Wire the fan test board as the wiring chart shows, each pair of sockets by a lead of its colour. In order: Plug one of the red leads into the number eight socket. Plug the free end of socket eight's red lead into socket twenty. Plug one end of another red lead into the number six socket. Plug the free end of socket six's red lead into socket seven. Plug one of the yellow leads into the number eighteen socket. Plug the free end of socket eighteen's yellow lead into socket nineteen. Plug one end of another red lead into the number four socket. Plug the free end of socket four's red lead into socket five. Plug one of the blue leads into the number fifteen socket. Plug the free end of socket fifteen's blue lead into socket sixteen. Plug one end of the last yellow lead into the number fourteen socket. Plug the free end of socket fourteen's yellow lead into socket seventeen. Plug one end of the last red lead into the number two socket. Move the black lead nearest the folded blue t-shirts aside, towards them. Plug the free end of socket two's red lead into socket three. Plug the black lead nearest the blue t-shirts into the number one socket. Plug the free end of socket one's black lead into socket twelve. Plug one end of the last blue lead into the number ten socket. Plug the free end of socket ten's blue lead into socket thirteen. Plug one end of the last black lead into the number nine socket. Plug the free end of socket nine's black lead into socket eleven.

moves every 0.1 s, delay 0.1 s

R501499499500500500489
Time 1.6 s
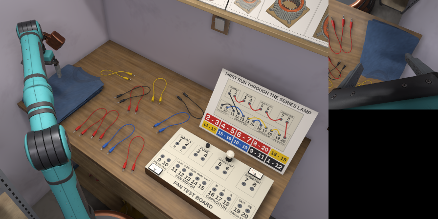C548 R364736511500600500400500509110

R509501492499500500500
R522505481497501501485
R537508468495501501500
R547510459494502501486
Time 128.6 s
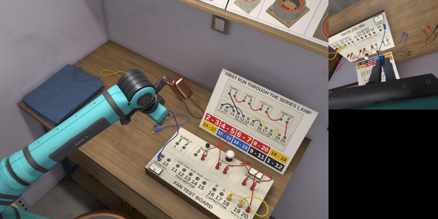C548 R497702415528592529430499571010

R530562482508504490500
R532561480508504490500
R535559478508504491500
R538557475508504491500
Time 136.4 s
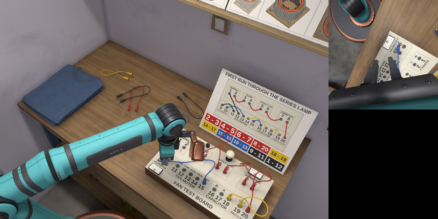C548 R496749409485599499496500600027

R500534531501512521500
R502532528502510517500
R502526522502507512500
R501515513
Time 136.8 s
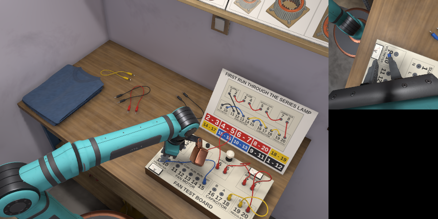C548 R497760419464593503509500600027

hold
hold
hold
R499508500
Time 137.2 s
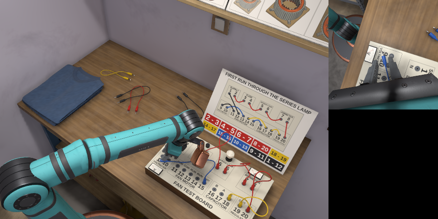C548 R497763421461592505511500599027

R499517500
R500522500
R500521499
R500517499
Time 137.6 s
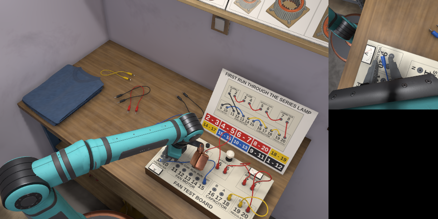C548 R497769421461592505511500599027

R499514499
hold
R499504499
hold
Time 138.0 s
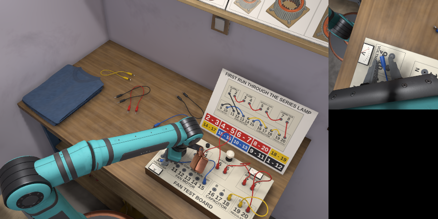C548 R497773421461592505511500599027

hold
R499499500500501500473
hold
hold
hold
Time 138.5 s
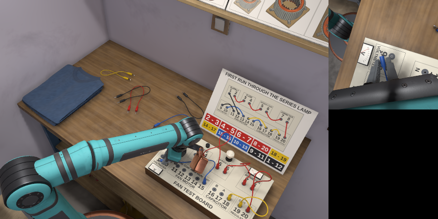C548 R497773421461592505512500599011

R499497499
R499491499
R499483499
R500475499
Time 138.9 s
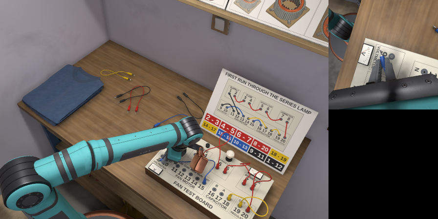C548 R497771421461592505512500599010

R499472499
R499478499
R499487499
hold
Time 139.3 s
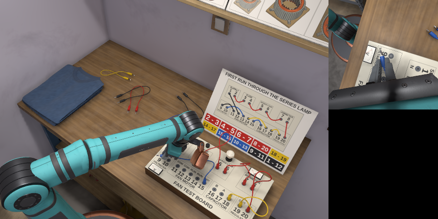C548 R497763421461592505512500599010

hold
hold
R505489494499496493500
R512480489499492486500
R518474483499489481500
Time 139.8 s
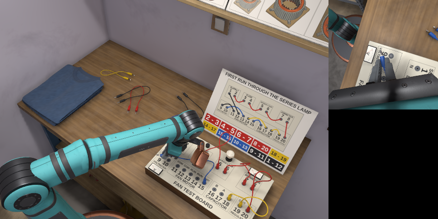C548 R498763421462592504511500599010

R521474480500488479500
R524480477500487479500
R525484475501487479500
R527489473502488479500
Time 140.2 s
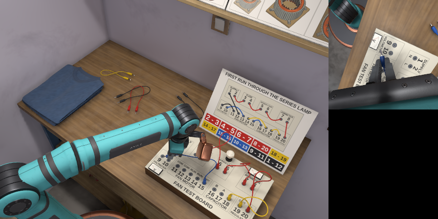C548 R505754414486599500496500600010

R528493472502488479500
R528495471503488479500
R528497471504488479500
R528498471505488479500
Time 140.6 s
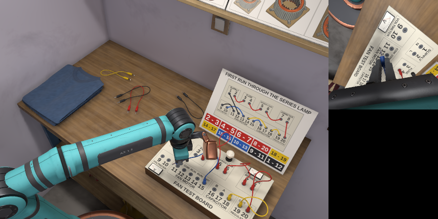C548 R515752405509600502482500598010

R528500472506488479500
R528500473506488479500
R528501474507488480500
R529501475507488480500
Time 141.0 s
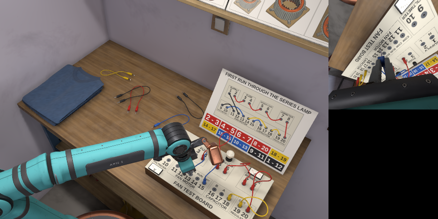C548 R524752396531595511468499595010

R530503476508488480500
R530505478509488480500
R531508481510488481500
R531513488511488481500
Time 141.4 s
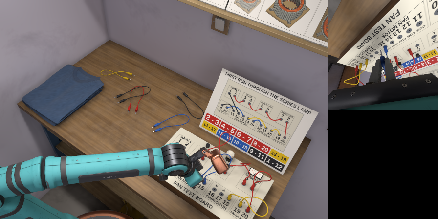C548 R533753389548584525454499589010

R530517495511488482500
R527520503511489483500
R524520508510490485500
R519520510507493489500
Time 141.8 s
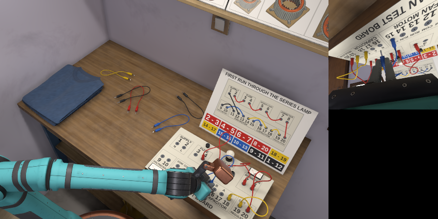C548 R543759388558569542442500582010

R515518509
R509512506
hold
R501501501501500500500
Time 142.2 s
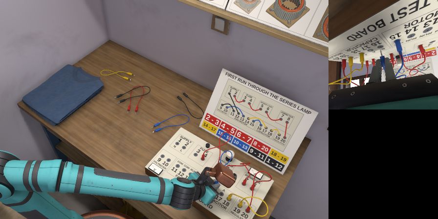C548 R548764391561563548438500579010

hold
hold
hold
R500500499500500500505
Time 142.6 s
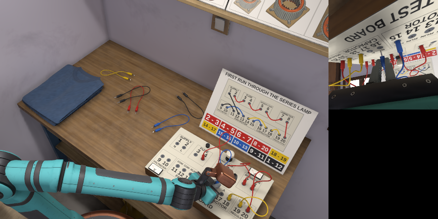C548 R548765391561563548438500579010

R500502499
R500504500
R500506500
R499506499
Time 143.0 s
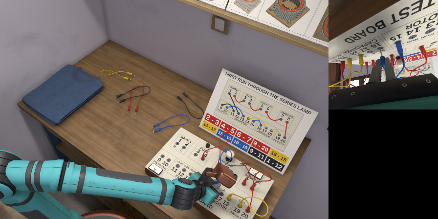C548 R548766391561563548438500579011

R497504497
R495501496
R494500495
R493501494
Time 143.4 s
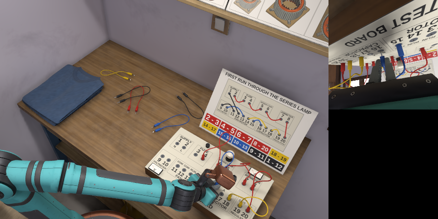C548 R548767391562562548438500579011

R493503494
R495505496
R497507498
R499509499
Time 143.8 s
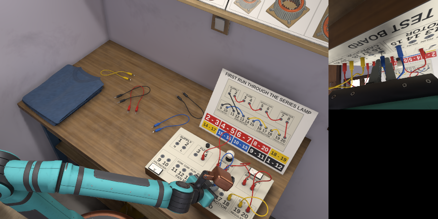C548 R546768390562562548439500579011

R500509499
R500508500
R500509500
R501509500
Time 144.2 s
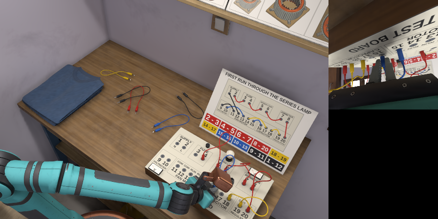C548 R546769390562562548438500579011

hold
hold
hold
R500499499500500500500
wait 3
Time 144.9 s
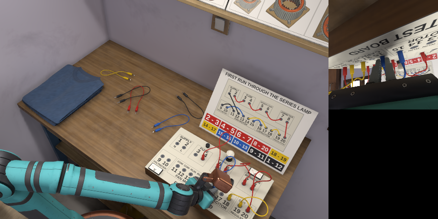C548 R546770390562562548438500579011

R500499500500500500510
hold
hold
hold
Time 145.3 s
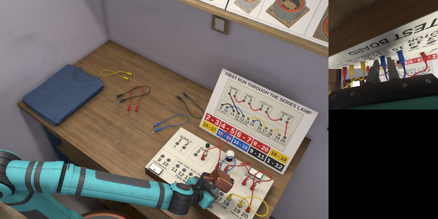C548 R546770390562562548438500579021

R499497498
R495489495500500501500
R490477494499499501500
R485461495497495503500
R483448499495491505500
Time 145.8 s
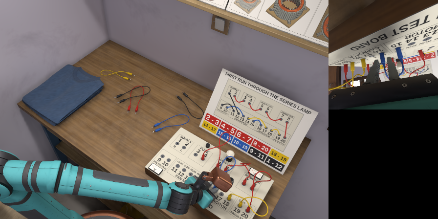C548 R544764389560564549437500578021

R483438503493486507500
R482435508492484508500
R479437517491483508500
R475443528491482508500
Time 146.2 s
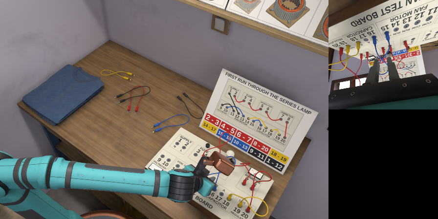C548 R539747391548571551427501568021

R471454541490482508500
R469466551490482508500
R467478559490482507500
R467487563490482506503
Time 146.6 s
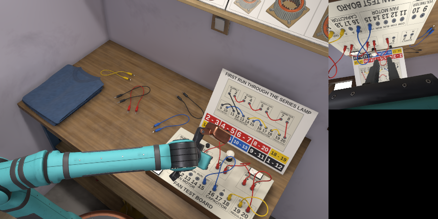C548 R530732404531581550415501552021

R466495564490481505500
R466500564490481505500
R466503564490482505500
R466506564489482504500
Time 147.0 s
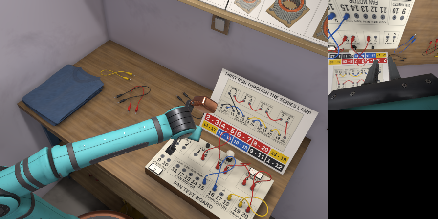C548 R519731425517588544406501534024

R466508564489482503500
R465509563489481503500
R465510563489481502500
R465510562489482502503
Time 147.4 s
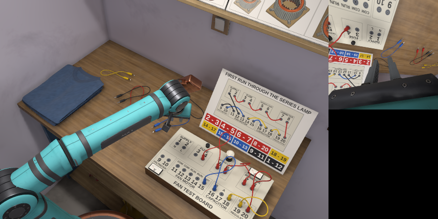C548 R507734449504594532401501511024

R465512562488482501500
R465512562488482500500
R465513562488482500500
R466513562489482499500
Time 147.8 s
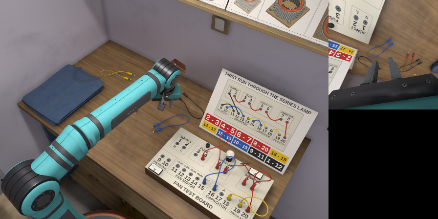C548 R497738470499598519400501491027

R466513562489482499500
R466514561489482498500
R466514561489482497500
R466514561489482497500
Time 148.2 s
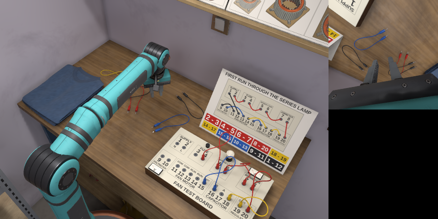C548 R488742488499600507404500473027

R467514561489482496500
R468515560489482495500
R468515560490482495500
R468515559490482494500
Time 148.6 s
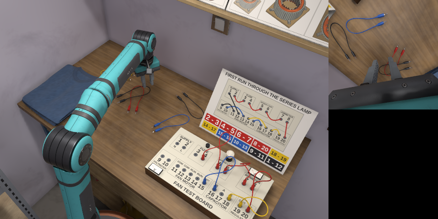C548 R478747508504600493411500454027

R469515560491482494500
R469515560491483493500
R469516560491483492500
R470517560491483492500
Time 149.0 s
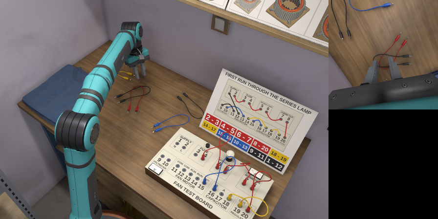C548 R467753531515597483424500435027

R470518560492482491500
R471519560492482491500
R471521559493482490500
R473525557493483490500
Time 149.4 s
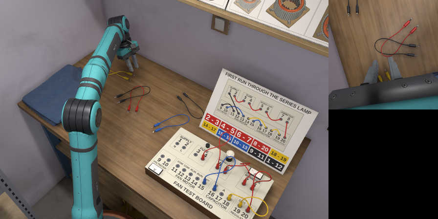C548 R458759552529593478439500421027

R476531550494484490500
R481535542495485491500
R486536530497488493500
R491532520498492495500
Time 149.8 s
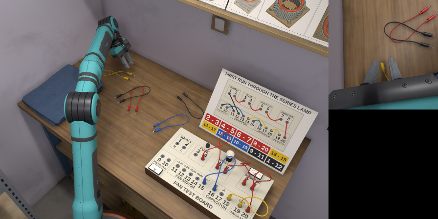C548 R451769566541588478452500412027

R495522510
R498511505500498499500
R499502501
hold
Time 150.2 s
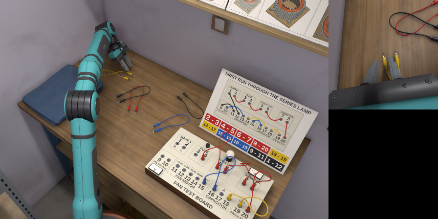C548 R450776570545587479457500410027

hold
hold
hold
R501498499
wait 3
R500508499
R500516499500501500500
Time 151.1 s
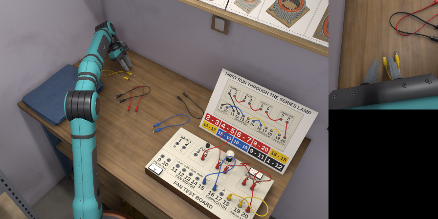C548 R450776570545587479457500410027

R500522499
R500521499
R500518499500501500500
R500514499
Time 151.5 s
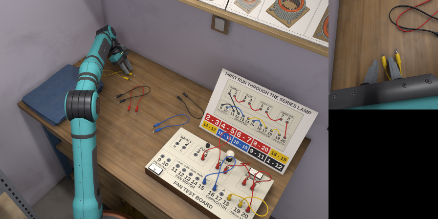C548 R450784570545587478456500410027

hold
hold
R500500499
R500499499500500500473
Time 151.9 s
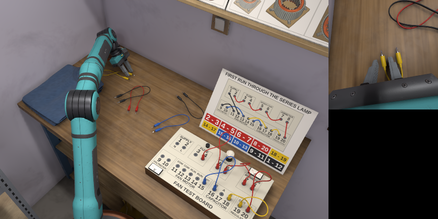C548 R450786570545587478456500410027

hold
hold
hold
R500497499
R500487499501500501500
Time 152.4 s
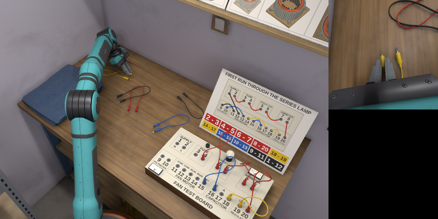C548 R450786570545587478456500410010

R500476499501500502500
R500461498503500506500
R500452496505500510500
R502442492507500513500
